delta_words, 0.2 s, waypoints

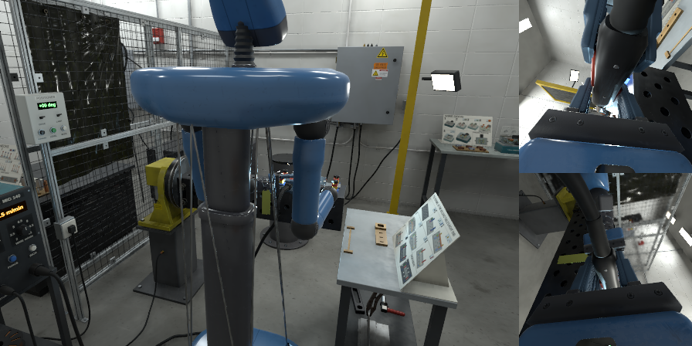R 151 541 1438, -74 7 67, -7 -100 2, 39. L 178 541 1508, 99 -8 10, 9 100 -3, 46. Base. Camera 791, 0 31 95, 100 -1 0

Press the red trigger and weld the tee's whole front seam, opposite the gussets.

R up 3 near 1 tipaway 1 close 10 L right 1 near 1 tipaway 0 close 9 B500500500
